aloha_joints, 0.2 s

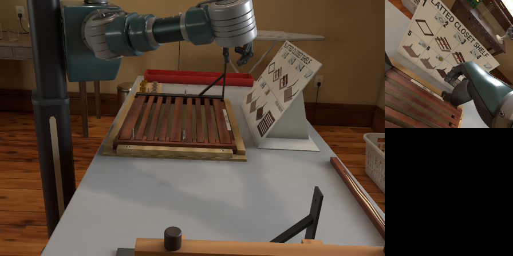R joints 106 47 -85 122 80 -100 90, 463 -111 228, -15 4 -99, 94 -31 -16, 25, tips 15 27 124, 24 67 125, 6 67 125, -10 40 66, -22 39 60. Torso joints 613. Base. Camera -86 -1159 464, 34 86 -38, 93 -35 5
[1.858, 0.821, -1.478, 2.126, 1.401, -1.750, 1.567, 0.26, 0.015, 0.027, 0.124, 0.024, 0.067, 0.125, 0.006, 0.067, 0.125, -0.010, 0.040, 0.066, -0.022, 0.039, 0.060, 0.613, 0.000, 0.000, 0.000]

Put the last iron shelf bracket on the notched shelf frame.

[1.864, 1.042, -1.470, 2.189, 1.421, -1.725, 1.411, 0.26, 0.015, 0.028, 0.124, 0.024, 0.067, 0.125, 0.007, 0.068, 0.125, -0.010, 0.040, 0.066, -0.021, 0.039, 0.060, 0.612, 0.000, 0.000, 0.000]
